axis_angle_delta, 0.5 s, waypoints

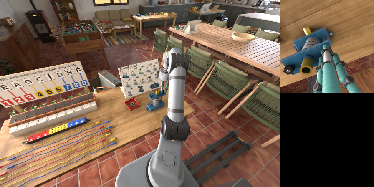R 539 -332 172, 0 0 -100, 35 -94 0, 25. Camera 13 133 806, 64 -31 -70, -44 -90 0

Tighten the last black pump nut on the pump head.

position: 0.0 0.0 0.1; rotation: 0.00 0.00 -1.00 65.6; gripper: 1.6
